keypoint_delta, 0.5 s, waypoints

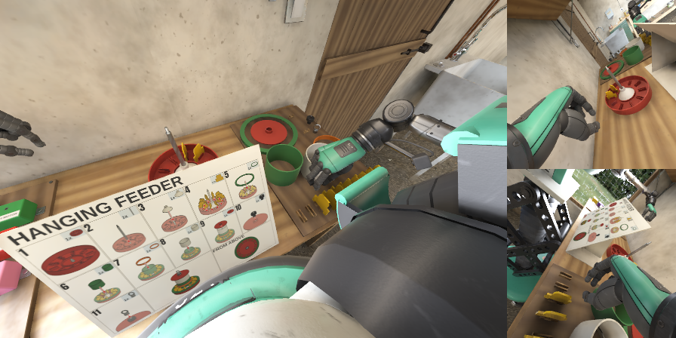R 199 397 255, -10 99 -2, -94 -10 -32, 16, tips 15 31 125, 24 62 125, 6 62 125, -10 41 66, -21 40 59. L -475 278 260, 25 94 23, -70 34 -62, 5, tips 15 -33 125, 16 -61 126, 6 -44 75, -10 -40 66, -22 -39 60. Base. Head -31 50. Camera 518, 2 80 60, 100 -3 0

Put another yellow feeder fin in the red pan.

R528525483496499495509500489t500500500i500500500m500501500r500500499l500500500 L500500501503499501497502496t500500500i500500500m500500499r500500500l500500500 B500500500
